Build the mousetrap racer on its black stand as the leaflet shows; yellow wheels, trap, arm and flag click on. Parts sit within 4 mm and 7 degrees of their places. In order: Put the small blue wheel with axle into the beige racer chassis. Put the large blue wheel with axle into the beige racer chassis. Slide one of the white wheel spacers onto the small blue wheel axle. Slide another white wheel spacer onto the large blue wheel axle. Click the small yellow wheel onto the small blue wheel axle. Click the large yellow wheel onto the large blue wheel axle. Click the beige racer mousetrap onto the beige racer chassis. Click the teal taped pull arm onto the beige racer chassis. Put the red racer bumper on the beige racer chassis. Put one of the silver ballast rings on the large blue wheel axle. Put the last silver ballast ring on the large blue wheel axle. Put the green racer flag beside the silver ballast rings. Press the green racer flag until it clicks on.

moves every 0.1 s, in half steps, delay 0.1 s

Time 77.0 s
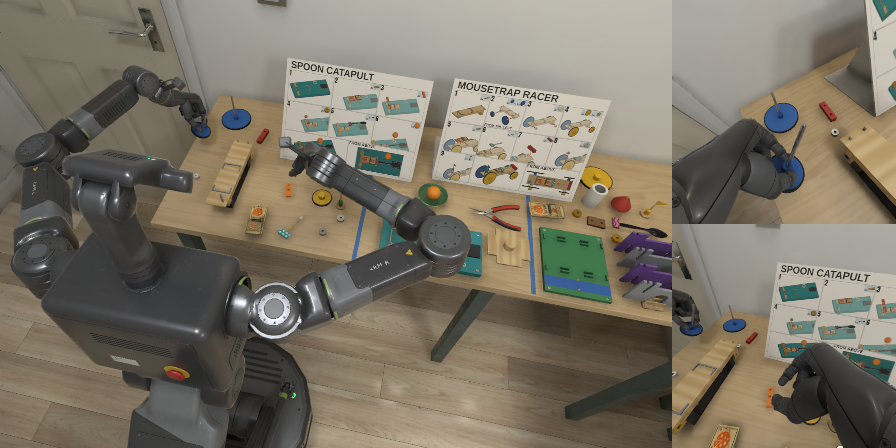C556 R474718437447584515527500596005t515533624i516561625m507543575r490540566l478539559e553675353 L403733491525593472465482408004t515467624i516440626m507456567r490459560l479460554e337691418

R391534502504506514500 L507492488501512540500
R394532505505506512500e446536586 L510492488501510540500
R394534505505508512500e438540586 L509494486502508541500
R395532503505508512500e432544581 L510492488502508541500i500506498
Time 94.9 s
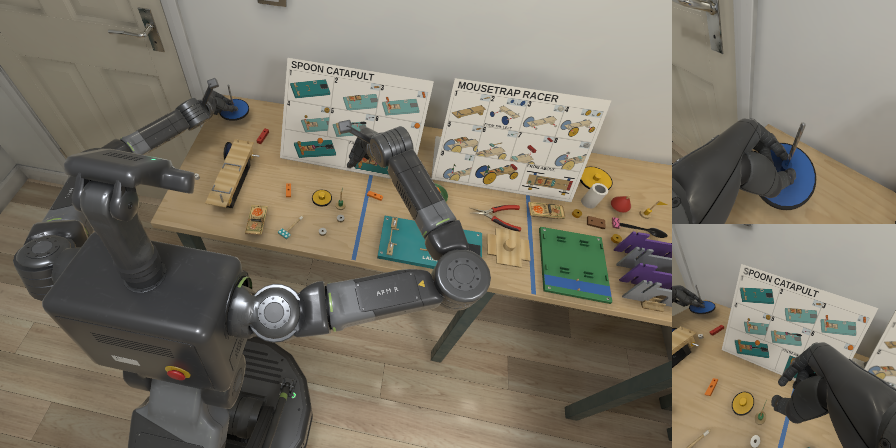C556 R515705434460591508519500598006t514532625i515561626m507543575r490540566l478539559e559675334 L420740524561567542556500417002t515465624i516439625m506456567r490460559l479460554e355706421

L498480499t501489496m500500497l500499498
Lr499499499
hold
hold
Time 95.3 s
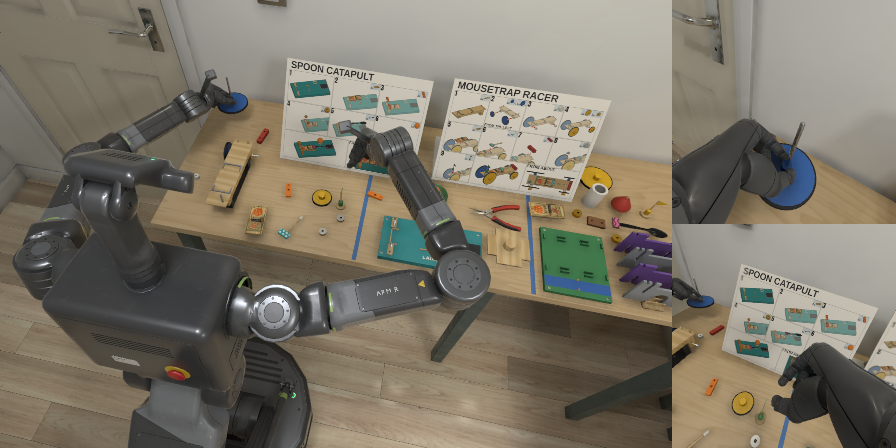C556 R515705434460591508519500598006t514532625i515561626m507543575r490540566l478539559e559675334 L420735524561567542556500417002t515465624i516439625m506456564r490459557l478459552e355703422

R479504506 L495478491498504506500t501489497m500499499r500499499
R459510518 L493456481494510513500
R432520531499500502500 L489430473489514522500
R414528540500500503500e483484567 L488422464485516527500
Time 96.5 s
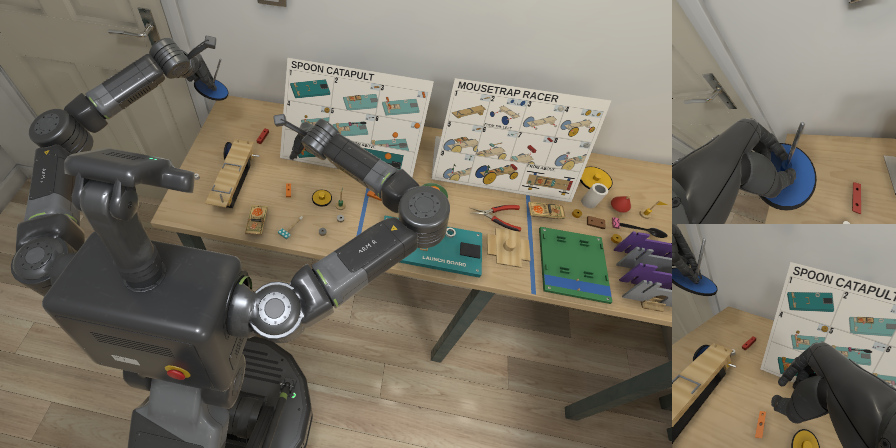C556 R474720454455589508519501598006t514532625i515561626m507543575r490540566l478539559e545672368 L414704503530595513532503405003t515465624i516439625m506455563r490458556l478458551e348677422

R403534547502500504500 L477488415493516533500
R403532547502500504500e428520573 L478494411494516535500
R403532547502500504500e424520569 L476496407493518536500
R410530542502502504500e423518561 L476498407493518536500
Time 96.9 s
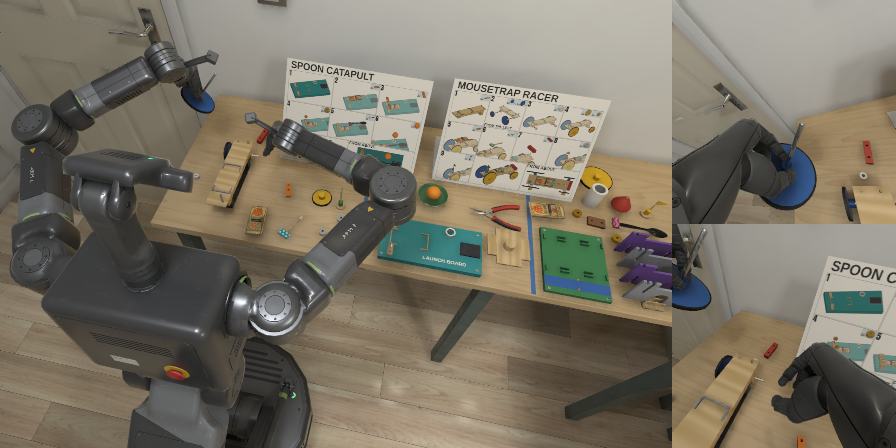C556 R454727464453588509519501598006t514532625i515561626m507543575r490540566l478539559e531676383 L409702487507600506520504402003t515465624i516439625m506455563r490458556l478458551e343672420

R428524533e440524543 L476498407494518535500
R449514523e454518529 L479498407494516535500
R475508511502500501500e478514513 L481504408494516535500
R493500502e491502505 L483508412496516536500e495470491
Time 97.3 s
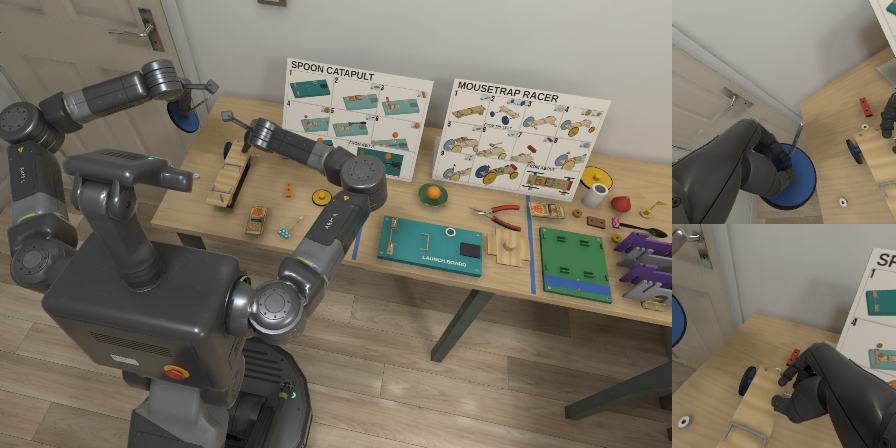C556 R438733471451587509520501598006t514532625i515561626m507543575r490540566l478539559e518679393 L403702468484599502507504400003t515465624i516439625m506455563r490458556l478458551e339669418

L484522416496518536500e498458490
L483532421499518536500e506450487
L487548426502516535500e515454492
L487562432502516535500e527458496
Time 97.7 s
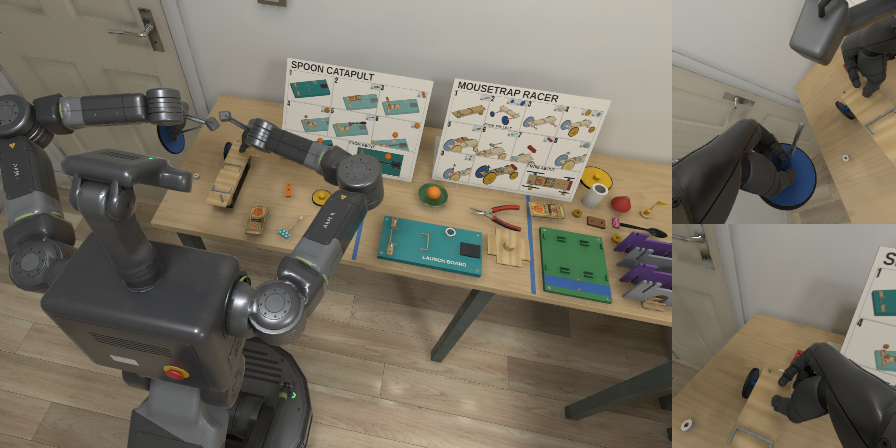C556 R437733471451586509519500598006t514532625i515561626m507543575r490540566l478539559e517679393 L399705452461592504494502400003t515465624i516439625m506455563r490458556l478458551e338661415

L489570438502516535500e540464502
L490570444503516534500e554462504
L492560454504514527500e557468504
L494542466503510518500e548474502
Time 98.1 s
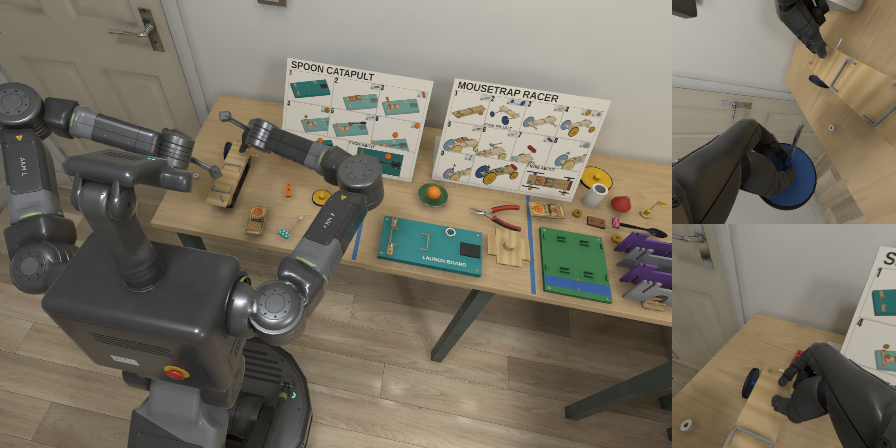C556 R437733472451587509519500598006t514532625i515561626m507543575r490540566l478539559e517680393 L395719440440580511483501401003t515465624i516439625m506455563r490458556l478458551e345654415

L497524479501506511500e530486502
hold
hold
hold
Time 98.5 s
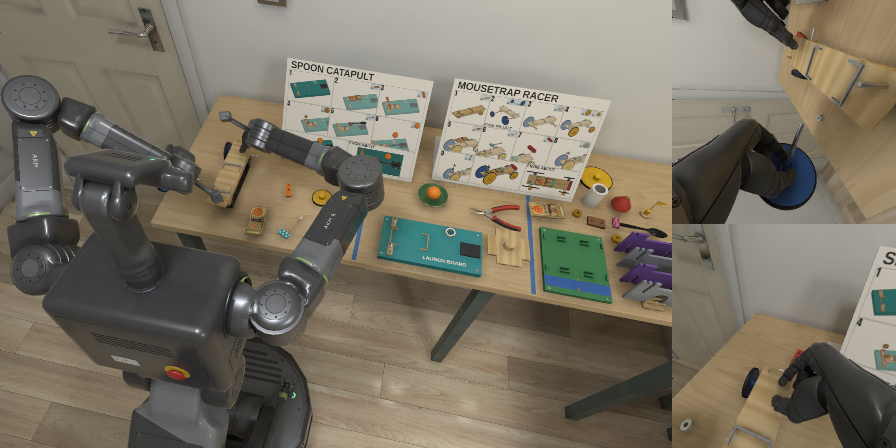C556 R437733471451586509519500598006t514532625i515561626m507543575r490540566l478539559e518680393 L394724436434574515478500403003t515465624i516439625m506455563r490458556l478458551e352650415

hold
hold
R504498498 L503498497
hold
hold
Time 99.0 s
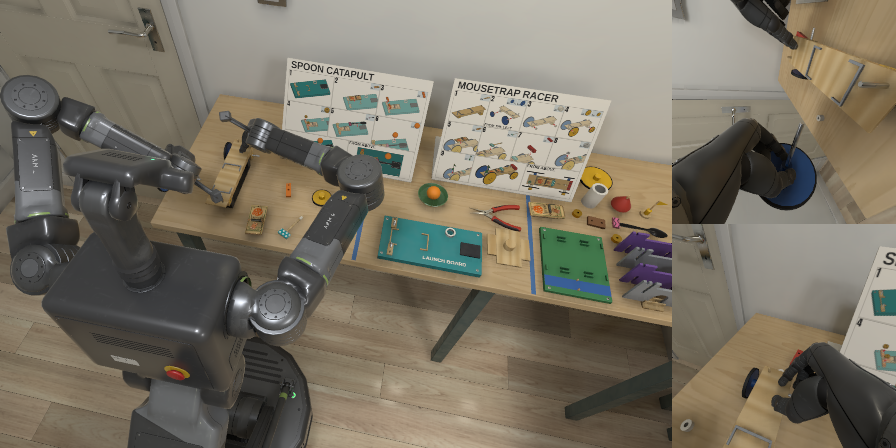C556 R437733472451587509519500598006t514532625i515561626m507543575r490540566l478539559e518680393 L394724436434574515478500402003t515465624i516439625m506455563r490458556l478458551e352650415

hold
R497506497 L501514498
R496516499 L501534498500498500500
R496518499 L500558497500498503500
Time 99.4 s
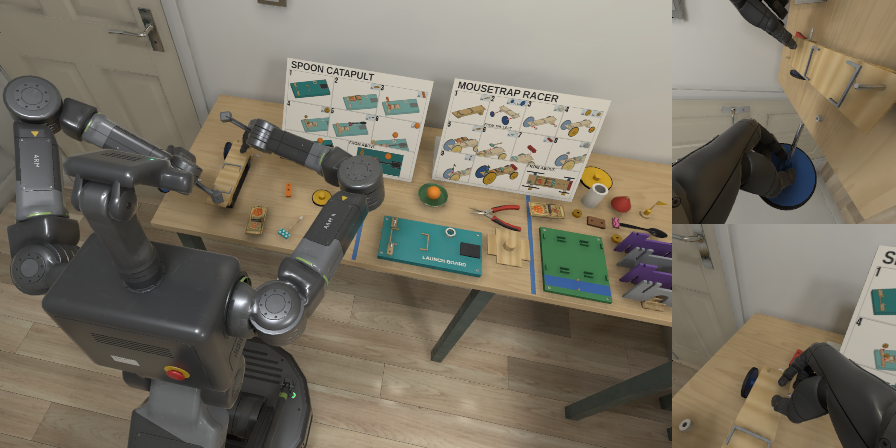C556 R437734471451586509519500598006t514532625i515561626m507543575r490540566l478539559e518680393 L395726435434574515478500402003t515465624i516439625m506455563r490458556l478458551e353651416

R497512500 L500568497
R498508499 L501568496e531540519
R500508497 L503554497502498501500
L507532495
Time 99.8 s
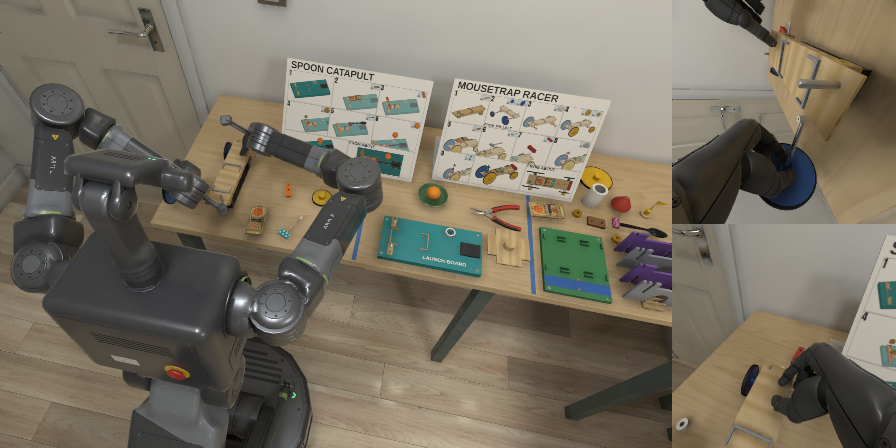C556 R437736472451586510519500598005t515532625i515561626m507543575r490540566l478539559e517682394 L395739435433573514479500402003t515465624i516439625m506455563r490458556l478458551e358659420

L511512496
L513500498
L513498498
Rt499500499
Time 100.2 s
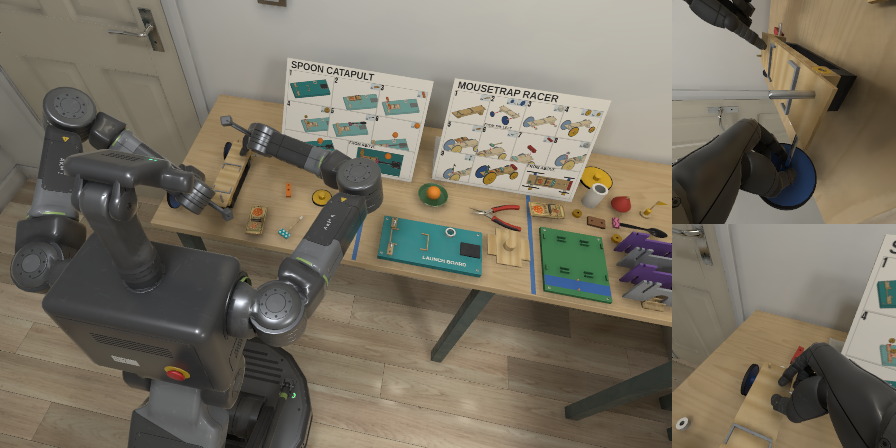C556 R437737472451586510519500598005t516533625i515561626m507543575r490540566l478539559e517682394 L397742435432572514480500402003t515465624i516439625m506455563r490458556l478458551e362662421

hold
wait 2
Ri500501500
Rt498500500 L505498497
L518498494
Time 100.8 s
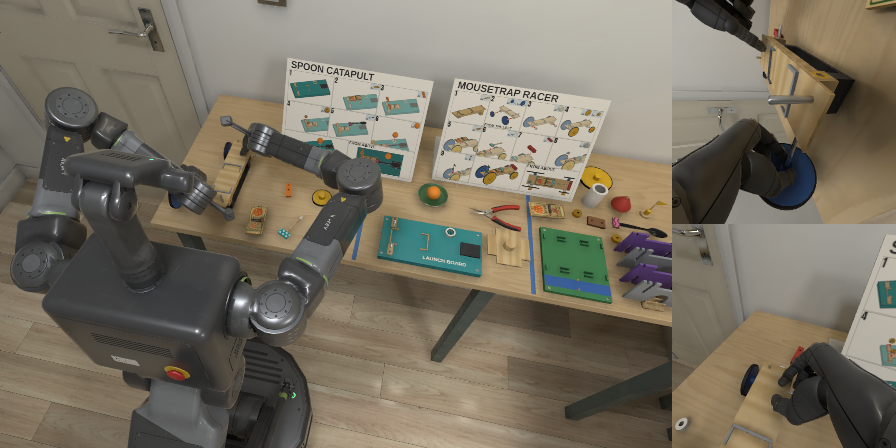C556 R437737472451586510520500598005t516532624i516561625m507543575r490540566l478539559e517682394 L397742435432572514480500402003t515465624i516439625m506455563r490458556l478458551e363662422

Ri500501500 L528498492
L533498491
Rt498499501 L533498491
Rt500504499i501495499m500500499 L533496491
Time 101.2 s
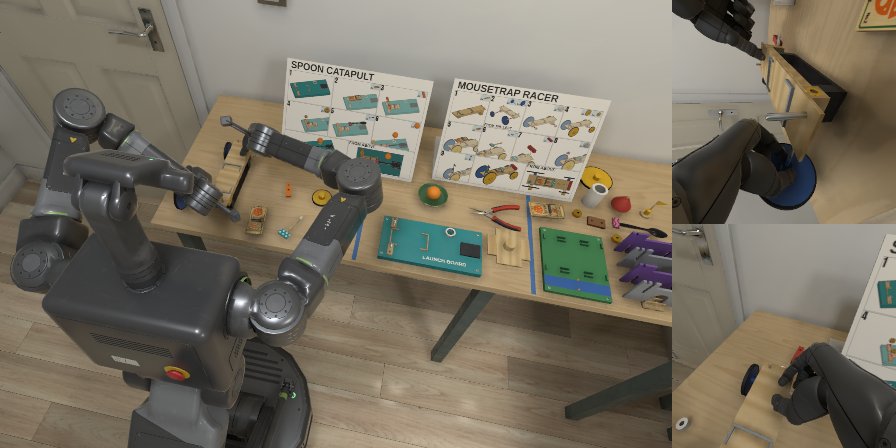C556 R437737472451586510519500598005t515533624i516561625m507544575r490540566l478539559e517682394 L402743434432572514480500402003t515465624i516439625m506455563r490458556l478458551e367663422

Rt501512497i502487496m500500497r500501498l501500498 L532496493
Rt499499500i499501500m499500500r500501500l501500500 L531498492
Rt499496501i499505501 L524498494
Rt498492502 L512498495
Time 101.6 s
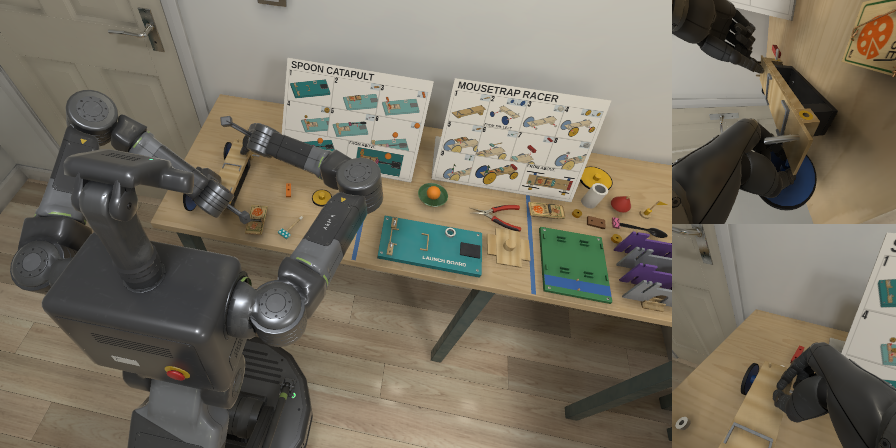C556 R437737472451586509519500598000t517539622i517553623m506544573r490540565l479539558e517683394 L409742433432572514480500402003t515465624i516439625m506455563r490458556l478458551e373664422

Rt498492502r500500501
Rt497493502i499504501
Rt497493502
Rt497493502i499503501
Ri500501500
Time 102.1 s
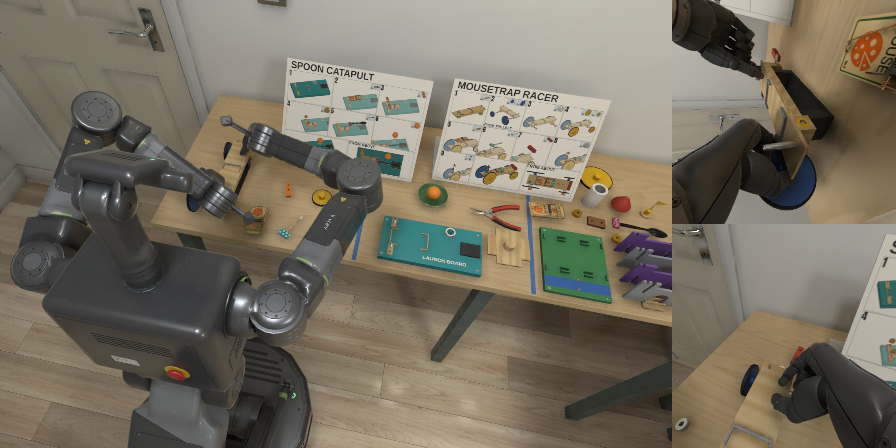C556 R437737472451586510520500598005t516533625i515562626m506544575r490540566l479539559e517682394 L410742432432572514480500402003t515465624i516439625m506455563r490458556l478458551e375665422

Rt497494501
Ri500499500 L497498500
hold
Rt497495500 Lt502490497i502512496r500499499
hold
Rt497496500
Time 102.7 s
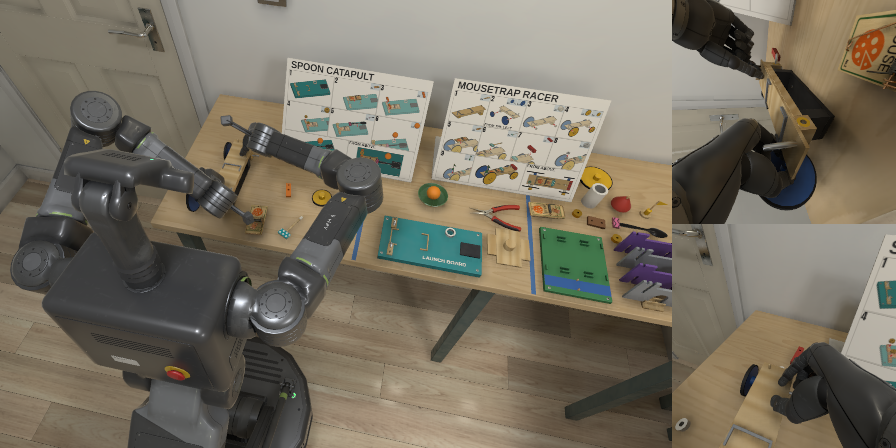C556 R437737472450586510520500598006t516531625i516561626m506544575r490540566l479539559e517682394 L410742432432572514480500402003t515465624i516439625m506455563r490457556l478458551e374665422

Lt500492498i501508497
Rt497497501 Lt500497499i500503499
Rt497498501 Lt499500500i500499500
Rt496499501 Lt500501500i500498500
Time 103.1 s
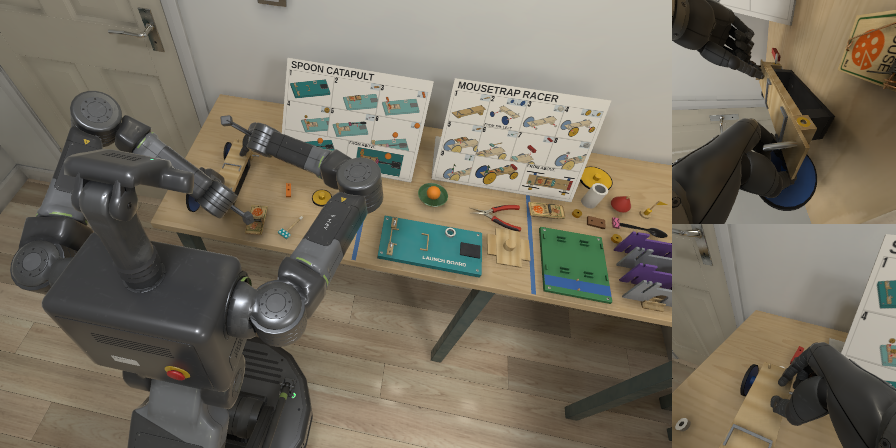C556 R437737472450586510520500598007t515530624i516561626m506544575r490540566l479539559e517682394 L410742432432572514480500402004t516466625i516440625m506455563r490457556l478458551e374665422

Rt496499500 Lt500502500i500498500
Rt496500500 Lt500502500i500498500
Lt500506499i500495500m500500502r500501502l500501501
Rt497500499 Lr500503503l500501504
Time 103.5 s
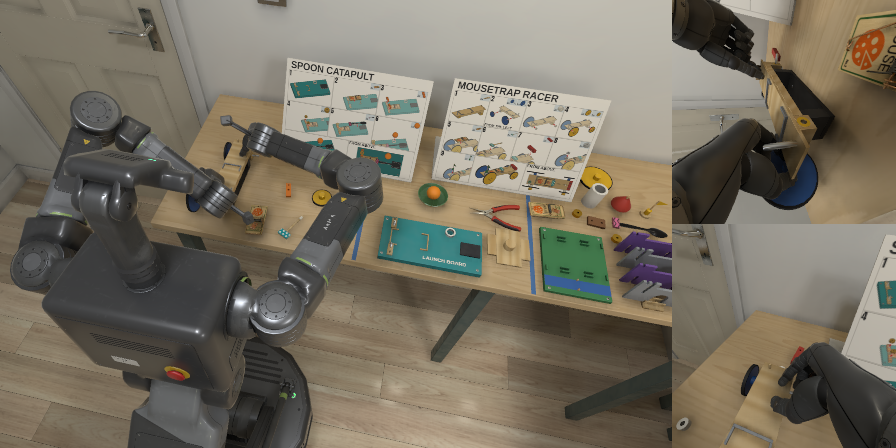C556 R437736472450586510519500598007t515530625i516561626m506544575r490540566l479539559e517682394 L410742432432572514480500402007t516468625i516437625m506455563r490457556l478458551e374665422

Lt499505500m500501507r500502506l500501503
Rt497501499 Lm500500506r500501504l501501505
L500496500m500501504r500500503l501501504
Rt497502500 L504480498498500499500m500500502r500500502l501501504e498484496
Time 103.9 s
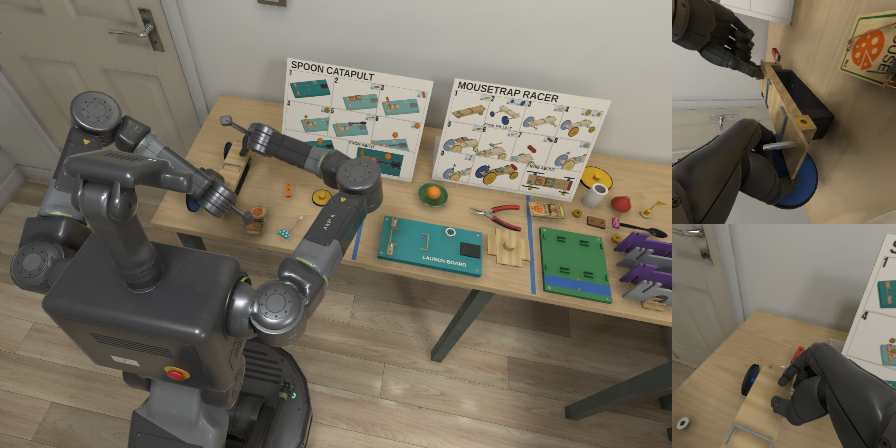C556 R437737472450586509519500598007t515530624i516561626m506544575r490540566l479539559e517682394 L410742432432572514480500402015t515474624i516432625m506456568r490459561l478460555e374665422

L508460496498500496500m500500502r500500502e494472492
Rt497502500 L508434496498500487500m500500502r500500502e472448484
Rt497503499 L503420497495500478500t500496500i499502500m500501504r500500503l500500501e450426476
L492426501493500468500t500494500i500504500e424432472
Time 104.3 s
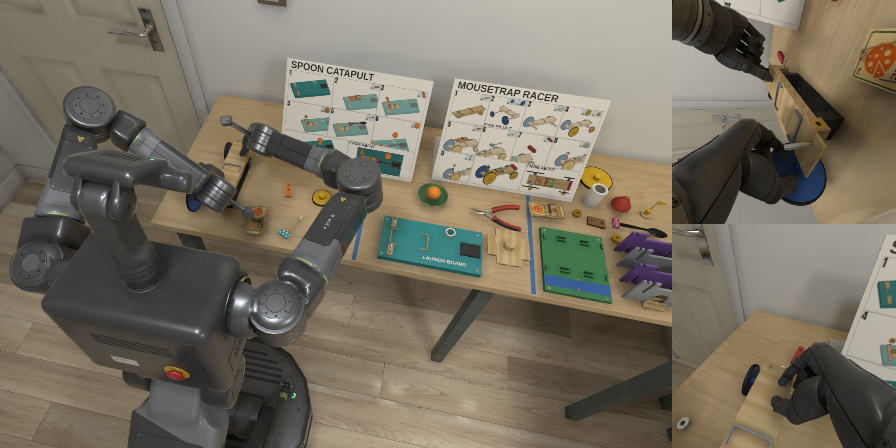C556 R437737472450586509519500598007t515531625i516561626m506544575r490540566l479539559e517682394 L411736432435575513480500402015t515474625i516432625m506456571r490459563l479461559e372659421

L483444501493500462500i500504500m500500503e403464479
L473472504491500461500i500505500e389500485
L469486505491500461500t500497499i500503499e386514483
L468494507492498460500t501493498i501507498m500500498r500500499l500500499
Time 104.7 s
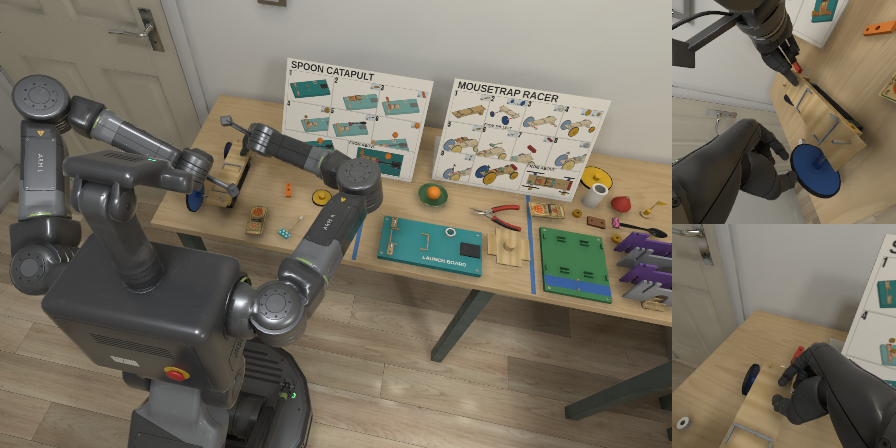C556 R437737471450586509519500598005t514532624i516561626m506544575r490540566l479539559e517682394 L410725432455589510480500402007t515468625i515436625m506457574r490459566l479461559e354651416

L468496507492498460500t500499500i500501500m499500500r500500501l501500500
L468496507491500458500t500496499i500504499m500500499r500500499l500500499
Rt499502500 L468496504491500461500t500494498i501506498m500500497r500500497l500500497
L468496504491500461500t500503501i500499501m500500501r500500501l500500501
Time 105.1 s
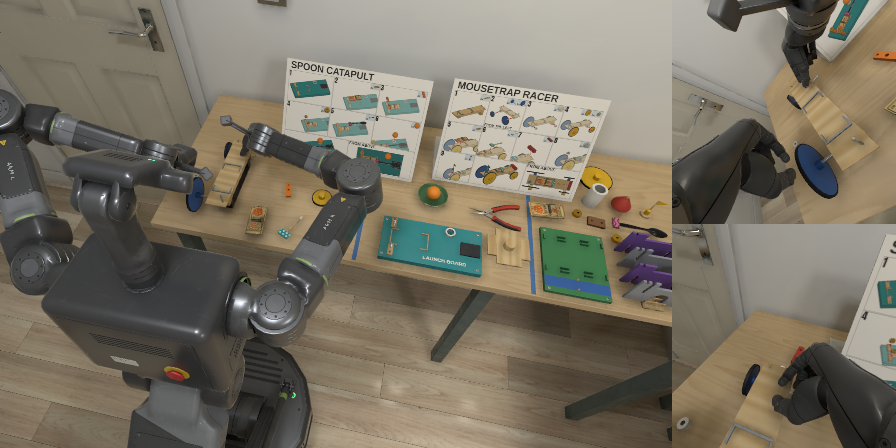C556 R437737472450586509519500598005t514532624i516561626m506544575r490540566l479539559e517682394 L404725434481598504480500402002t516465624i516440625m506456574r490460566l479461559e332657410

L469498505492500460500
Rt499501500 L472508505491500458500m500500502r500500502l500500502
L479520503491498461500m500500501e427550444
L489536501491498461500e442548451
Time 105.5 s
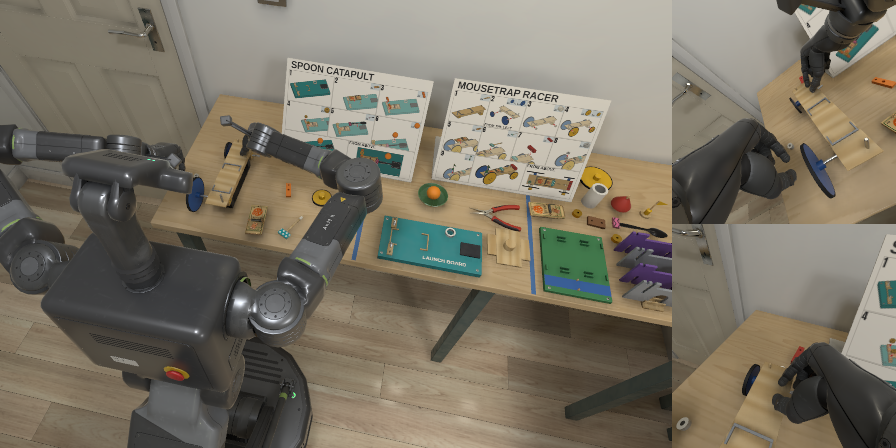C556 R437737472451586509519500598004t514534624i516561626m506544575r490540566l479539559e517682394 L399725435509600498480500402004t515467625i516439626m506457574r490460566l479461560e312667399

Rt499499501 L497550500492500460500
L502558501492500460500
L503560500493500462500
L510550498495500475500
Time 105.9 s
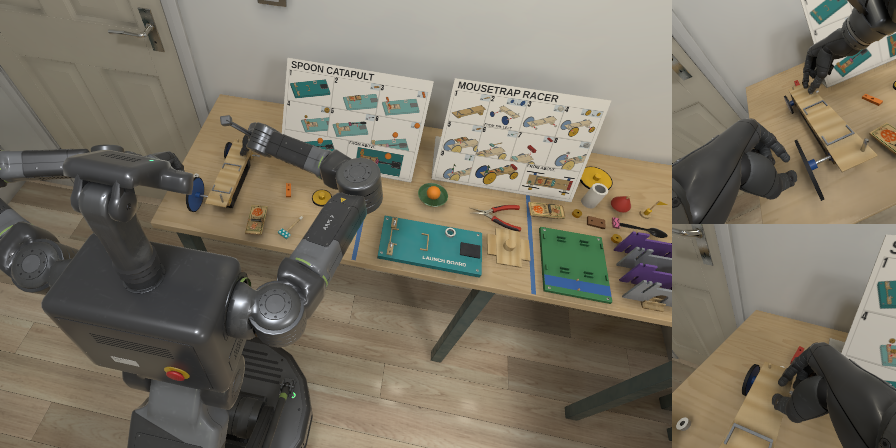C556 R437736472451586510519500598004t515534625i516561626m506544575r490540566l479539559e517683394 L399734435535593493480500402005t515468625i516439626m506457574r490460566l478461559e302677390

Rt500498500 L518536494498500487500
L529516493
L533504491
L533498491
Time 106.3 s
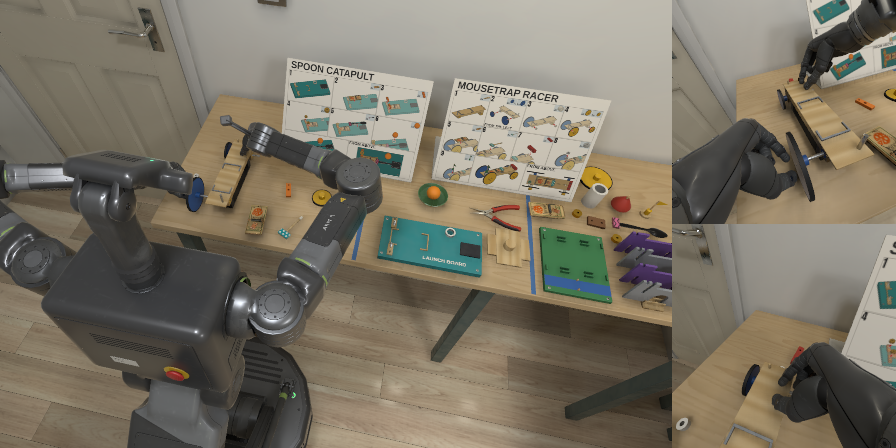C556 R437737472451586510520500598004t515533625i516561626m506544575r490540566l479539559e517682394 L402742434546588491481500402005t515468625i516439626m506457574r490460566l478461559e302682390

Rt499498500 L528498492
L522498492
L517498496
hold
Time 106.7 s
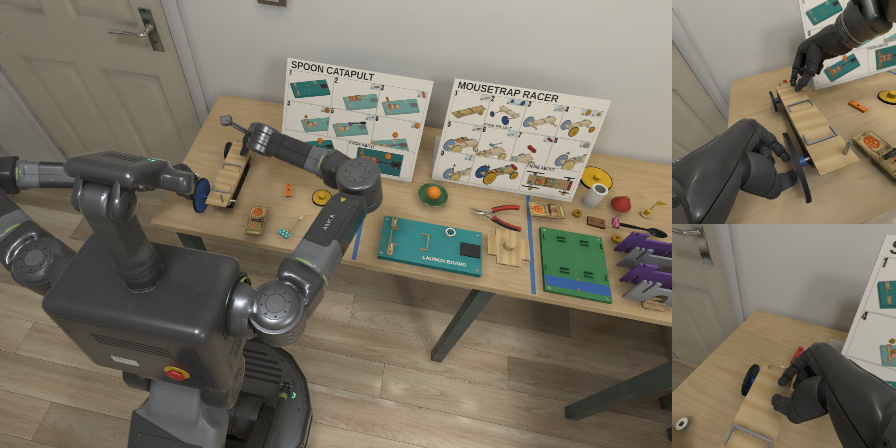C556 R437737472451586510520500598004t515533624i516561626m506544575r490540566l479539559e517682394 L408742433546588491481500402005t515468625i516439626m506457574r490460566l478461559e305683395

Rt499498500 L504498498
hold
hold
Rt499497501
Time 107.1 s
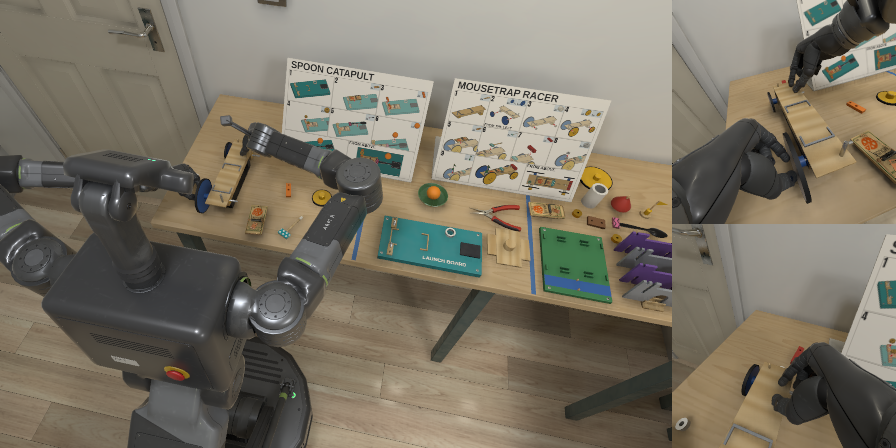C556 R437737472451586510520500598005t515533624i516561626m506544575r490540566l479539559e517683394 L409742433546588491481500402005t515468625i516439626m506457574r490460566l478461559e306683396

Ri500501500
L503498497
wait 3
R504490495 L489494501e489492488
R507476495 L476488503e482488477
R512454495 L473464504
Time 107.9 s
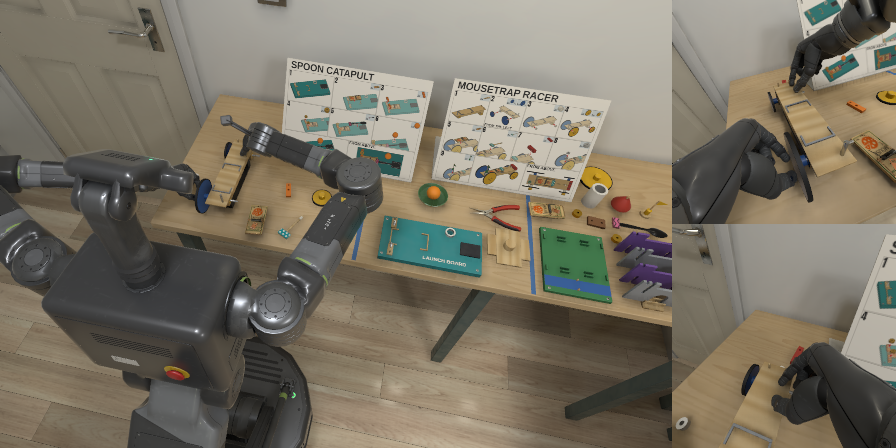C556 R437736472451587509519501598007t515531625i516561625m506544575r490540566l479539559e517682394 L407742433546588491481500402005t515468625i516439626m506457574r490460566l478461559e306682395

R516444493t501501500 L479446500
R518446494t501502500 L490442499
R514460496 L494456500
R507478498 L498476499
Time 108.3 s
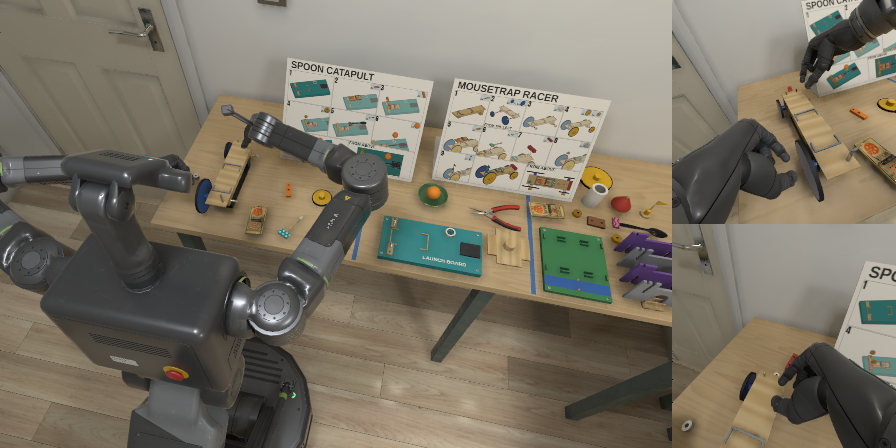C556 R440726471451587510520500598006t515531625i516561625m506544575r490540566l479539559e520677392 L404733434546588491481500402005t515468625i516439626m506457574r490460566l478461559e302679390

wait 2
L501498498
hold
R512496492500504497500t500495500i499505500e503488497 L495490506
R530496483496510492500t500491500i499509500e511480491 L485478518
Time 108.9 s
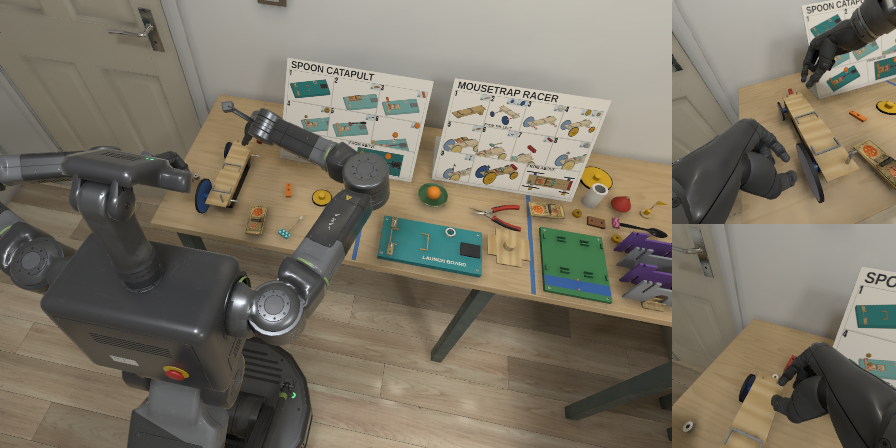C556 R440725471451587509519500598006t515532625i516561625m506544575r490540566l479539559e520676391 L403731434546588491481500402005t515468625i516439626m506457574r490460566l478461559e302678389

R552494473492520488500e519474484 L469462537500500503500
R571496463487528484500e521472481 L455448554502500504500
R583496460487532481500e525470477 L445436566500500506500
R584496459487532478500e522470477 L439432569500500506500
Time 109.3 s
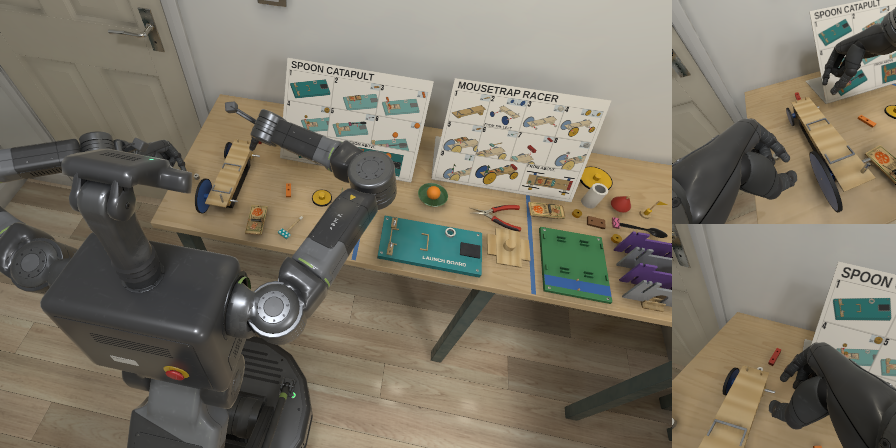C556 R450725467459590511531503595018t515524625i515570625m506544575r490540566l479539559e524671388 L397725441545589491481500402005t515468625i516439626m506457574r490460566l478461559e300676386

R584496459487534478500e518470479 L441430570500500506500
R582494459486534480500e514470480 L443434567503500505500
R584496459486534480500 L450440560503500505500
R584496459486534480500 L461454543502500504500
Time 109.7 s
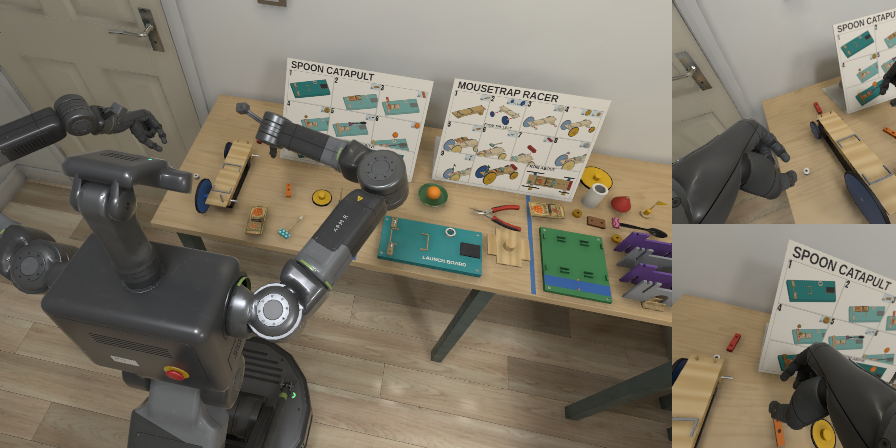C556 R467724459474596511553505585019t515523625i515570626m506544575r490540566l479539559e528666384 L385712455542590491481500402005t515468625i516439626m506457574r490460566l478461559e299674384

R586498457484534479500 L477472525
R584496459484534479500 L492486509
R586496460484534481500e509480484
R586496460483534483500 L501498498
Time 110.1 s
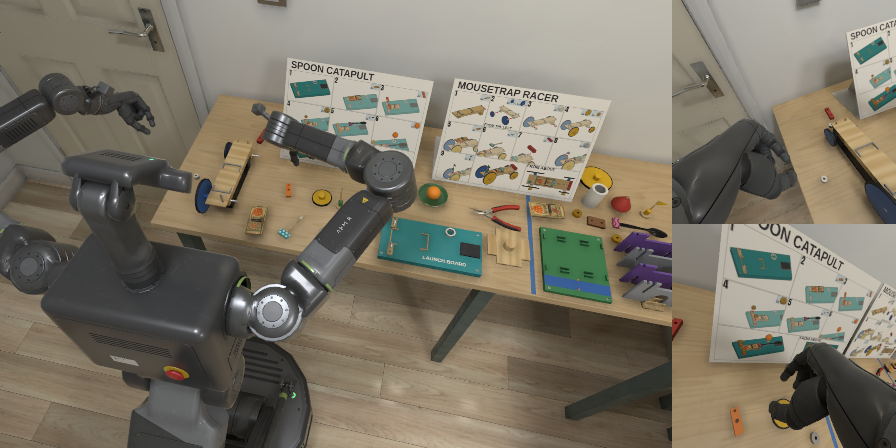C556 R484724451490599505572504570019t515523625i515570626m506544575r490540566l479539559e531662380 L379705461540591492481500402005t515468625i516439626m506457574r490460566l478461559e300672385

R588496461480534486500
R588498461479534488500
R588498461478534489500
R588498461476534491500e514496483
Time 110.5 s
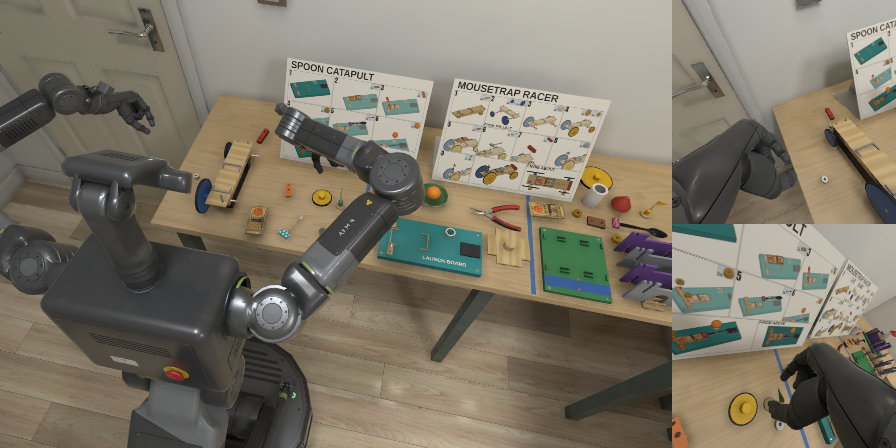C556 R502724444500600494586503551019t515523625i515570626m506544575r490540566l479539559e534660377 L379705461540591492481500402005t515468625i516439626m506457574r490460566l478461559e300672385

R588496461477532493500e513498485
R589496463475534495500e510498488
R590500461475534495500
R586496463475534495500
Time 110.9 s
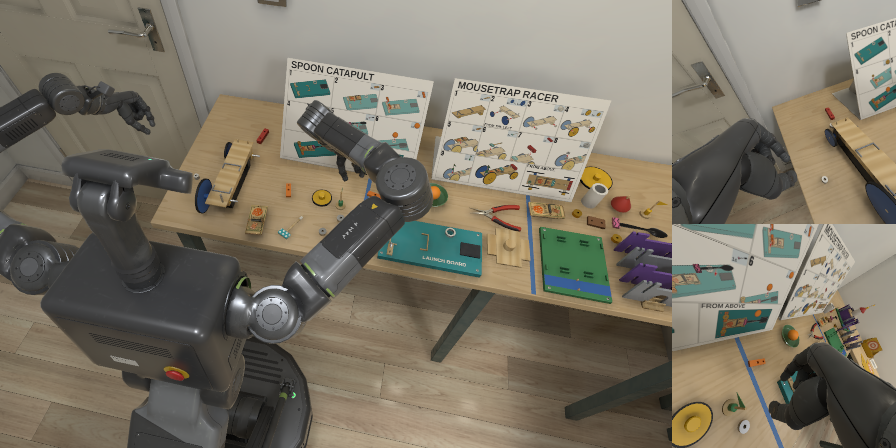C556 R519724436501597478596505528019t515523625i515570626m506544575r490540566l479539559e537660374 L379706461540591492481500402005t515468625i516439626m506457574r490460566l478461559e300673385

R589500460475534495500
R588500461475532495500
R589500463477532493500
R588498461477534493500e500510500
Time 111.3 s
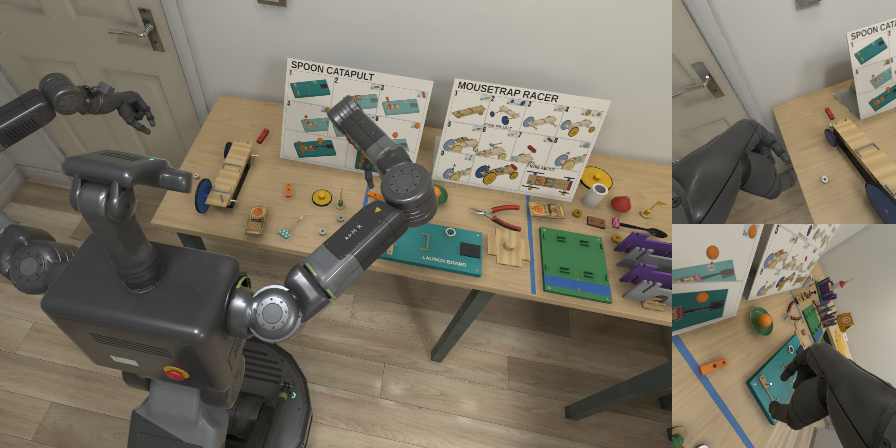C556 R537723428497592462600505505019t515523625i515570626m506544575r490540566l479539559e539662372 L379705461540591492481500402005t515468625i516439626m506457574r490460566l478461559e300672385

R579498465478530495500e498508506
R564498470483524496500e495504509
R542498481488516498500e495502506
R519496490
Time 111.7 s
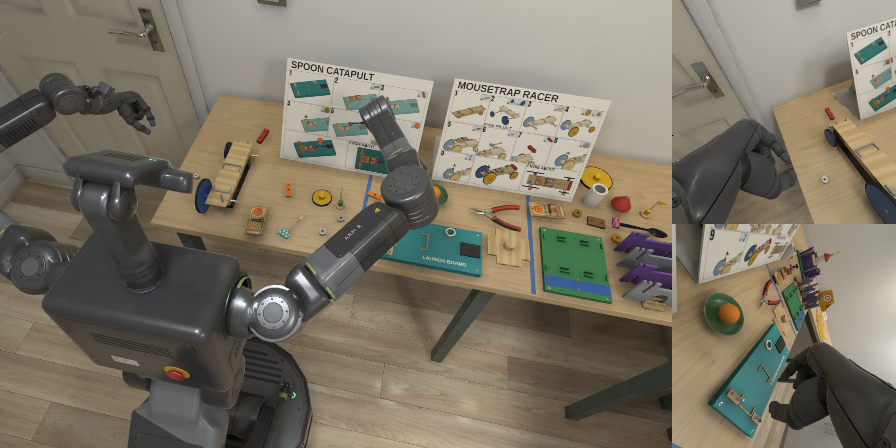C556 R552723421491586450599501484019t515523625i515570626m506544575r490540566l479539559e539664373 L379705461540591492481500402005t515468625i516439626m506457574r490460566l478461559e300672385

hold
hold
hold
hold
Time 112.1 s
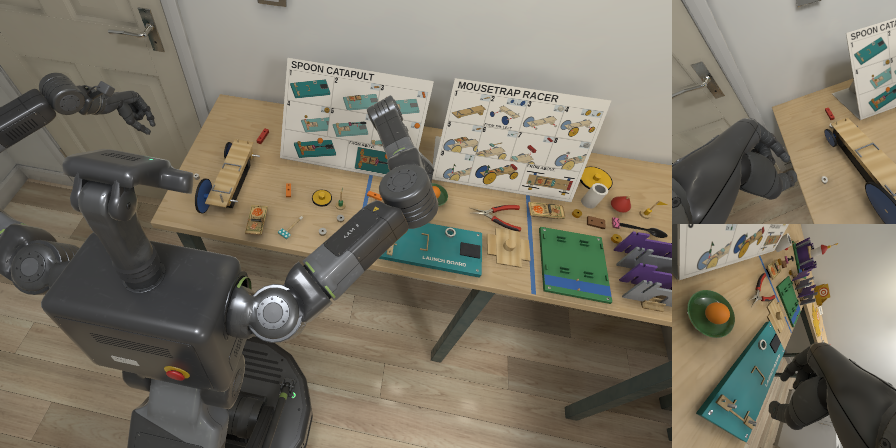C556 R555723420489585448598500480019t515523625i515570626m506544575r490540566l479539559e539664373 L379705461540591492481500402005t515468625i516439626m506457574r490460566l478461559e300672385

hold
B501502501
B502509504
B505519508
B507530512
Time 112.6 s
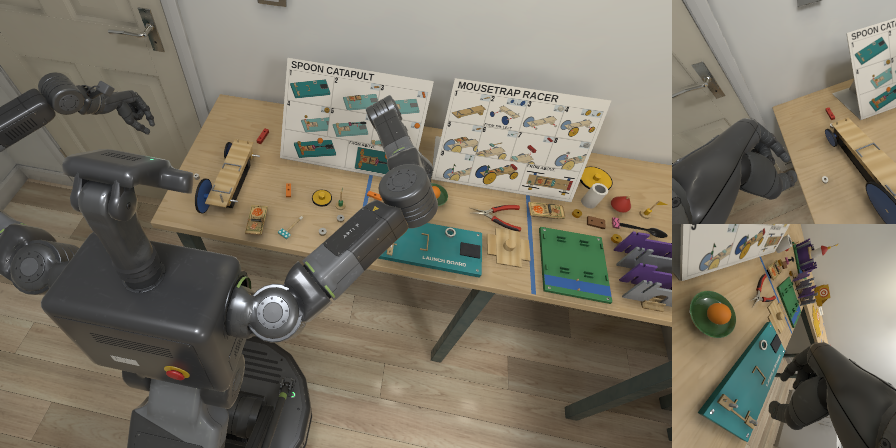C556 R554723421490585448598500481019t515523625i515570626m506544575r490540566l479539559e537664374 L378705462540591492481500402005t515468625i516439626m506457574r490460566l478461559e298672385

B510540516
B511549520
B513556523
B514562525
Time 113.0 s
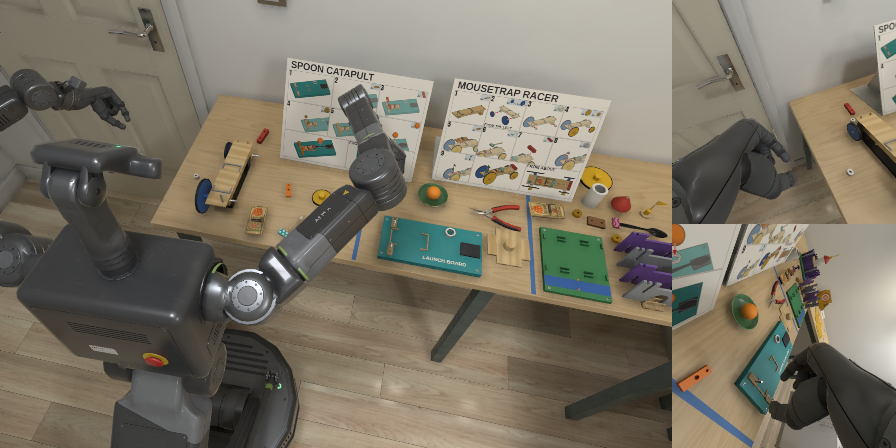C556 R535723433492585448599500485019t515523625i515570626m506544575r490540566l479539559e521664386 L358705466540591494485500401005t515468625i516439626m506457574r490460566l478461559e282673386

B515566526
B516569528
B516569528
B516569529
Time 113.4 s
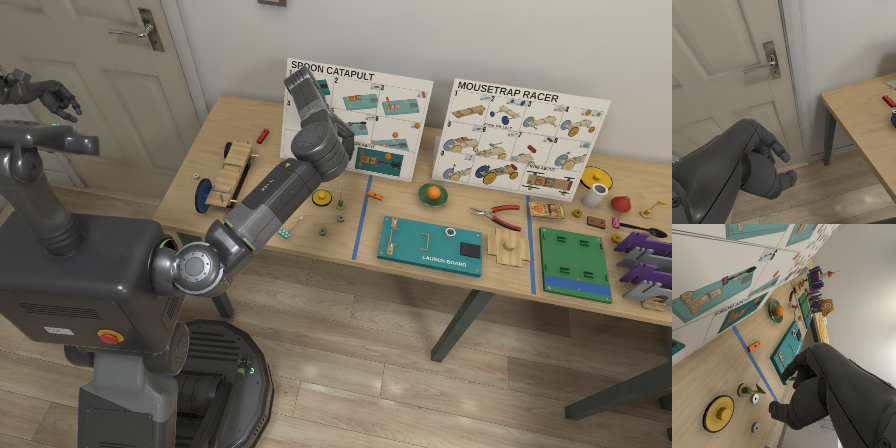C556 R501723452496585447600500492019t515523625i515570626m506544575r490540566l479539559e491664403 L322705472541591497493500400005t515468625i516439626m506457574r490460566l478461559e252672387

B515566527
B514563526
B513557523
B512549520
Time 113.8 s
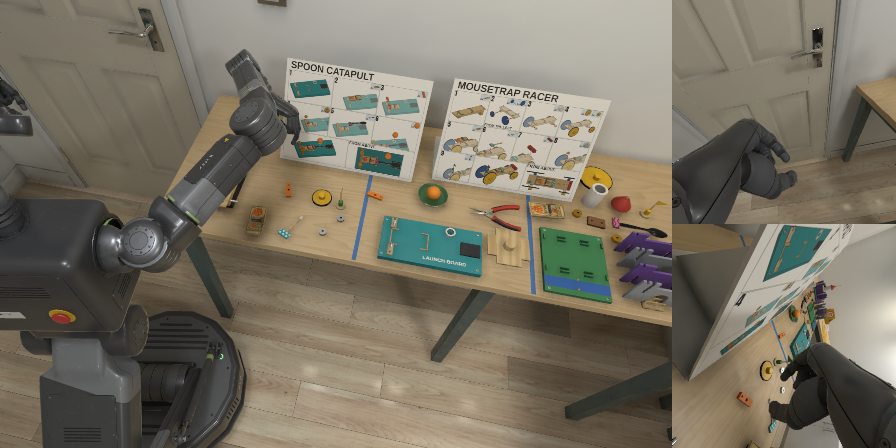C556 R464723469500585447600500500019t515523625i515570626m506544575r490540566l479539559e459664419 L284705475541591500501500400005t515468625i516439626m506457574r490460566l478461559e222672384

B510541517
B508532513
B505523509
B503511505
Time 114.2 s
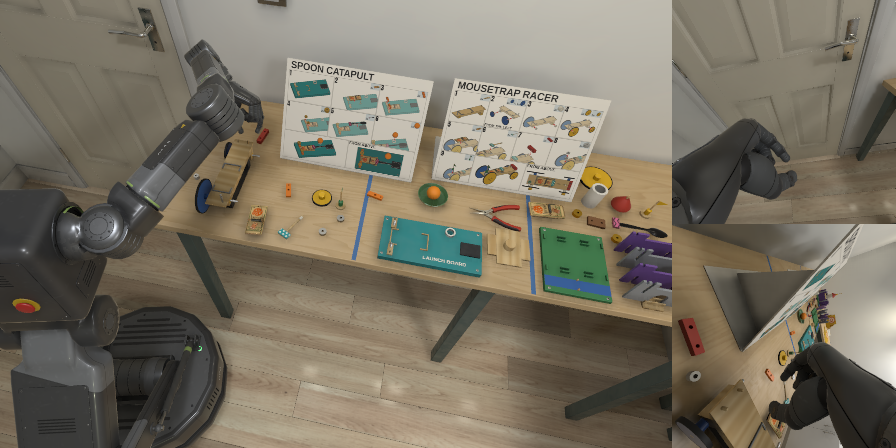C556 R440723479503585447600500505019t515523625i515570626m506544575r490540566l479539559e437664429 L260705475541591502506500400005t515468625i516439626m506457574r490460566l478461559e202672381

hold
hold
hold
hold
